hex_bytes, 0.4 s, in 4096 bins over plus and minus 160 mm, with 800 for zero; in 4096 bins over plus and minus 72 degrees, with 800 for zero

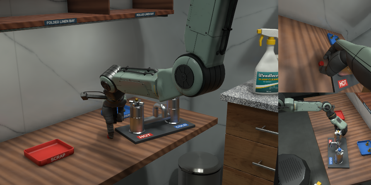R -109 491 1149, 0 100 0, -7 0 100, 19, tips 19 30 148, 20 85 150, 8 53 85, -13 48 77. Camera 517, 0 29 96, 100 1 0

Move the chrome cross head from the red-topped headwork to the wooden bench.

7FF8055AE800800800A597FF7508007FE8A47FF8078088378007FE80C
